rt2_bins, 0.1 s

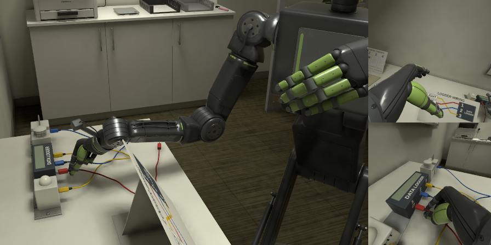R 452 -594 42, 45 -29 -84, -55 -83 0, 0, tips 15 37 125, 16 56 126, 7 43 74, -10 40 66, -21 39 59. L 528 73 492, 4 -76 -65, -98 9 -17, 96, tips 15 12 123, 21 -106 124, 4 -106 125, -13 -107 122, -28 -104 102. Base. Camera 1120 249 719, -75 -49 -45, -56 83 2

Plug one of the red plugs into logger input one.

0 129 127 128 128 128 128 255 129 130 129 128 128 128 128 128 128 128 128 128 128 128 128 128 128 128 128 128 128 0 128 128 128 128 128 128 128 128 128 128 128 128 128 128 128 128 128 128
